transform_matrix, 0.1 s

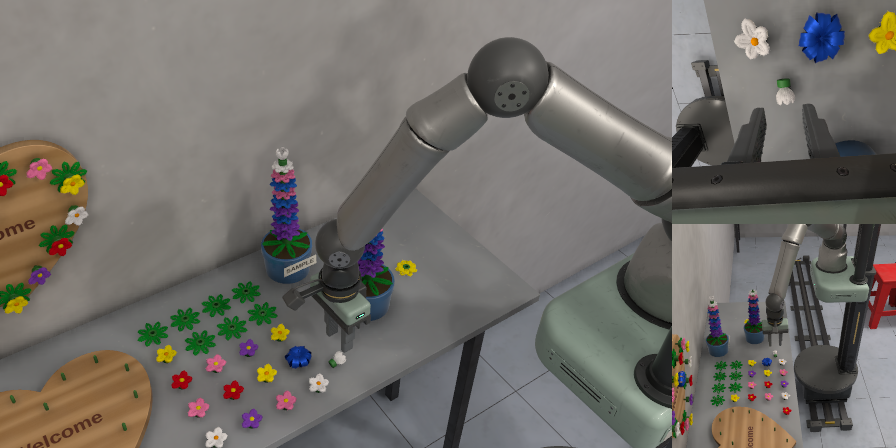R 354 422 75, -1 -1 -100, 100 4 -1, 34. Camera -311 879 1050, 62 -42 -66, -55 -83 1
matrix: -0.043 0.999 -0.006 0.354 0.999 0.043 -0.006 0.422 -0.005 -0.006 -1.000 0.075; gripper: 0.034

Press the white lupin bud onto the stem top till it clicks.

matrix: -0.037 0.999 0.003 0.354 0.999 0.037 0.000 0.423 0.000 0.003 -1.000 0.050
